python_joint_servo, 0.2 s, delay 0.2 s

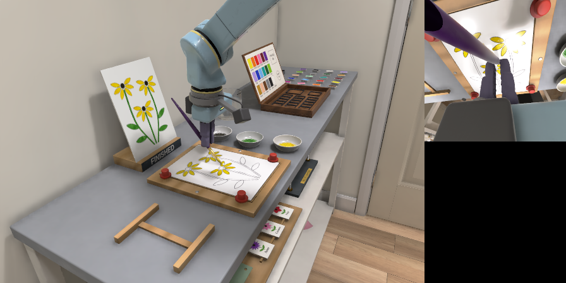R joints -40 54 -39 87 25 57 -28, 631 165 70, 7 -1 -100, 1 -100 1, 7. Torso joints 504. Camera 304 664 355, 48 -76 -44, -86 -51 -5
arm.servo_j([-0.695, 0.938, -0.684, 1.526, 0.428, 0.999, -0.489])
arm.gripper.move(0.007)
torso.move(0.504)

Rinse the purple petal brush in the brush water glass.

arm.servo_j([-0.677, 0.930, -0.693, 1.523, 0.421, 1.015, -0.514])
arm.gripper.move(0.000)
